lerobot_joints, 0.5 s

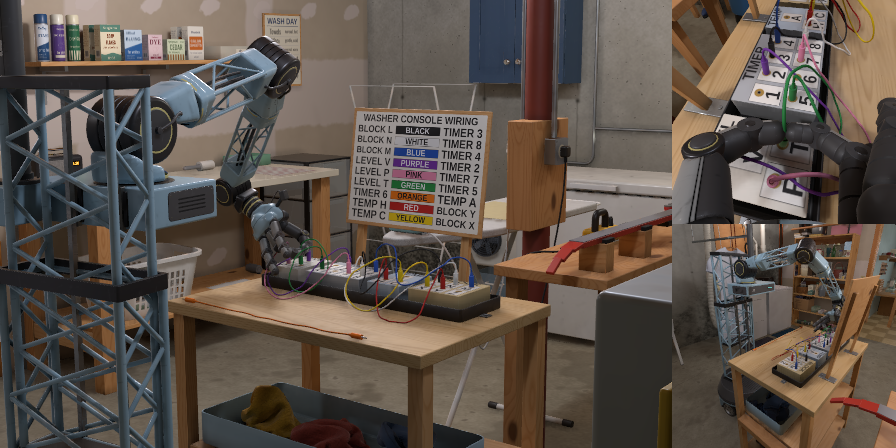R joints 2 73 37 87 -85 91 -107, 750 59 93, 7 -80 -59, -100 -4 -6, 0, tips 0 -10 155, 30 111 168, 0 11 157, -30 113 166. Torso joints 679. Base. Camera -1436 -1426 607, 83 53 -16, 53 -85 -1
{"j1.pos": 1.6, "j2.pos": 72.7, "j3.pos": 36.9, "j4.pos": 86.5, "j5.pos": -84.9, "j6.pos": 90.7, "j7.pos": -107.1, "grip.pos": 0, "thumb_x.pos": 0.0, "thumb_y.pos": -10.5, "thumb_z.pos": 155.3, "index_x.pos": 30.3, "index_y.pos": 111.2, "index_z.pos": 167.9, "middle_x.pos": 0.0, "middle_y.pos": 10.8, "middle_z.pos": 157.2, "ring_x.pos": -30.3, "ring_y.pos": 112.7, "ring_z.pos": 166.1, "t1.pos": 678.5, "forward.pos": 0.0, "left.pos": 0.0, "turn_left.pos": 0.0}

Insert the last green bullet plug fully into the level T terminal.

{"j1.pos": 1.3, "j2.pos": 73.5, "j3.pos": 36.5, "j4.pos": 86.0, "j5.pos": -85.1, "j6.pos": 90.3, "j7.pos": -107.0, "grip.pos": 0, "thumb_x.pos": 0.0, "thumb_y.pos": 7.8, "thumb_z.pos": 143.4, "index_x.pos": 30.3, "index_y.pos": 99.8, "index_z.pos": 174.7, "middle_x.pos": 0.0, "middle_y.pos": -19.2, "middle_z.pos": 136.2, "ring_x.pos": -30.3, "ring_y.pos": 97.6, "ring_z.pos": 174.4, "t1.pos": 677.5, "forward.pos": 0.0, "left.pos": 0.0, "turn_left.pos": 0.0}
